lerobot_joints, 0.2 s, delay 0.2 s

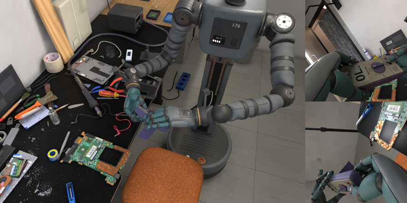R joints -8 12 28 106 85 -57 63, 459 -236 185, 51 81 27, 76 -28 -59, 23, tips 17 27 124, 21 66 125, 4 65 125, -12 64 121, -28 63 109. L joints 60 15 -67 76 104 -23 -43, 518 -161 215, 20 -65 -74, -30 68 -67, 68, tips 17 -6 127, 27 -94 128, 2 -85 129, -14 -79 120, -34 -109 100. Torso joints 711. Camera 1020 -11 907, -64 -21 -74, -32 95 1
{"right_j1.pos": -7.8, "right_j2.pos": 12.0, "right_j3.pos": 28.3, "right_j4.pos": 106.3, "right_j5.pos": 84.9, "right_j6.pos": -56.8, "right_j7.pos": 63.1, "right_grip.pos": 24, "right_thumb_x.pos": 17.4, "right_thumb_y.pos": 27.2, "right_thumb_z.pos": 123.9, "right_index_x.pos": 21.1, "right_index_y.pos": 66.2, "right_index_z.pos": 125.1, "right_middle_x.pos": 4.0, "right_middle_y.pos": 65.1, "right_middle_z.pos": 124.9, "right_ring_x.pos": -12.3, "right_ring_y.pos": 63.8, "right_ring_z.pos": 121.2, "right_little_x.pos": -27.6, "right_little_y.pos": 62.7, "right_little_z.pos": 109.4, "left_j1.pos": 59.9, "left_j2.pos": 14.9, "left_j3.pos": -66.8, "left_j4.pos": 76.0, "left_j5.pos": 104.0, "left_j6.pos": -23.1, "left_j7.pos": -43.2, "left_grip.pos": 71, "left_thumb_x.pos": 16.9, "left_thumb_y.pos": -6.4, "left_thumb_z.pos": 127.1, "left_index_x.pos": 26.8, "left_index_y.pos": -93.8, "left_index_z.pos": 127.7, "left_middle_x.pos": 1.6, "left_middle_y.pos": -84.7, "left_middle_z.pos": 128.9, "left_ring_x.pos": -13.8, "left_ring_y.pos": -79.0, "left_ring_z.pos": 120.4, "left_little_x.pos": -33.8, "left_little_y.pos": -108.7, "left_little_z.pos": 99.5, "t1.pos": 710.5}

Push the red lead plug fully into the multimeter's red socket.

{"right_j1.pos": -7.8, "right_j2.pos": 12.0, "right_j3.pos": 28.4, "right_j4.pos": 106.2, "right_j5.pos": 85.1, "right_j6.pos": -56.8, "right_j7.pos": 62.9, "right_grip.pos": 9, "right_thumb_x.pos": 19.3, "right_thumb_y.pos": 64.6, "right_thumb_z.pos": 107.0, "right_index_x.pos": 20.1, "right_index_y.pos": 45.2, "right_index_z.pos": 117.1, "right_middle_x.pos": 4.6, "right_middle_y.pos": 52.7, "right_middle_z.pos": 120.1, "right_ring_x.pos": -12.3, "right_ring_y.pos": 58.8, "right_ring_z.pos": 120.2, "right_little_x.pos": -27.5, "right_little_y.pos": 63.2, "right_little_z.pos": 109.4, "left_j1.pos": 60.5, "left_j2.pos": 14.9, "left_j3.pos": -67.3, "left_j4.pos": 76.2, "left_j5.pos": 103.4, "left_j6.pos": -22.8, "left_j7.pos": -42.1, "left_grip.pos": 66, "left_thumb_x.pos": 16.7, "left_thumb_y.pos": -8.5, "left_thumb_z.pos": 127.7, "left_index_x.pos": 26.7, "left_index_y.pos": -90.0, "left_index_z.pos": 127.7, "left_middle_x.pos": 1.7, "left_middle_y.pos": -83.7, "left_middle_z.pos": 129.0, "left_ring_x.pos": -13.7, "left_ring_y.pos": -78.8, "left_ring_z.pos": 120.2, "left_little_x.pos": -32.8, "left_little_y.pos": -105.7, "left_little_z.pos": 101.5, "t1.pos": 710.6}
